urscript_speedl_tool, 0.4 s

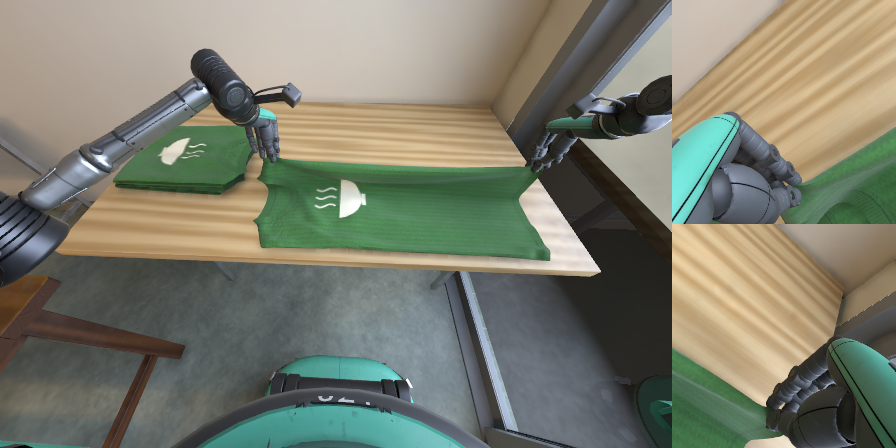R 463 349 418, 0 100 -5, 5 5 100, 0, tips 15 39 125, 22 53 126, 4 53 126, -13 47 122, -28 49 109. L -157 349 458, -1 100 -8, -4 -8 -100, 0, tips 15 -39 125, 21 -52 126, 4 -49 126, -12 -47 121, -28 -49 109. Base. Head 3 46. Camera 1260, -1 81 58, 100 1 0

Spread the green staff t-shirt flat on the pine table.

speedl(in_tool([0.002, -0.078, -0.065, -0.04, 0.00, 0.00]), a=5) # right
rq_move(255) # right
set_thumb([0.000, 0.000, 0.000]) # right
set_index([0.000, 0.000, 0.000]) # right
set_middle([0.000, 0.000, 0.000]) # right
set_ring([0.000, 0.000, 0.000]) # right
set_little([0.000, 0.000, 0.000]) # right
speedl(in_tool([0.000, 0.079, -0.064, 0.07, 0.01, 0.00]), a=5) # left
rq_move(255) # left
set_thumb([0.000, 0.000, 0.000]) # left
set_index([0.000, 0.000, 0.000]) # left
set_middle([0.000, 0.000, 0.000]) # left
set_ring([0.000, 0.000, 0.000]) # left
set_little([0.000, 0.000, 0.000]) # left
set_base([0.000, 0.000, 0.000])
set_head([0.00, 0.00])
